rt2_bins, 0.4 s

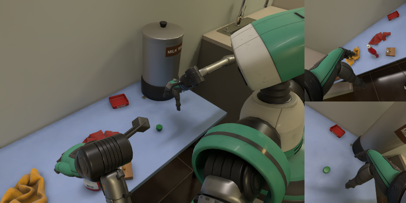R 472 -134 143, 0 0 -100, 93 -38 0, 96, tips 15 -9 124, 24 101 126, 6 105 125, -10 41 66, -22 39 59. L 339 405 328, 0 0 -100, -100 0 0, 96, tips 15 12 123, 21 -106 124, 4 -106 125, -13 -107 122, -28 -104 102. Base. Camera 60 533 801, 47 -60 -65, -77 -64 3

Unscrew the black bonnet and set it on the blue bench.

0 130 117 172 128 128 94 85 128 136 128 128 119 128 128 115 128 128 128 128 128 128 128 128 128 128 128 128 128 0 128 128 128 128 128 128 128 128 128 128 128 128 128 128 128 128 128 128
